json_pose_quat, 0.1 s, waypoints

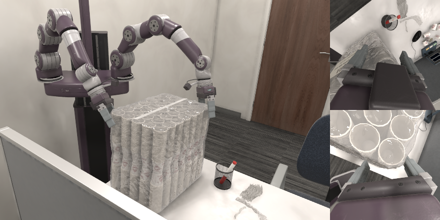R 507 143 332, 37 46 -81, 93 -19 31, 94. L 453 553 327, 29 9 -95, 95 7 30, 94. Camera 1503 176 827, -90 16 -41, 16 99 3
{"right": {"position": [0.507, 0.143, 0.332], "rotation": [0.053, -0.709, -0.633, -0.304], "gripper": 0.094}, "left": {"position": [0.453, 0.553, 0.327], "rotation": [0.075, 0.667, 0.729, 0.134], "gripper": 0.094}}

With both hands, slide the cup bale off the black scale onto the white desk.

{"right": {"position": [0.471, 0.186, 0.334], "rotation": [0.061, -0.704, -0.638, -0.305]}, "left": {"position": [0.419, 0.587, 0.323], "rotation": [0.081, 0.664, 0.731, 0.132]}}
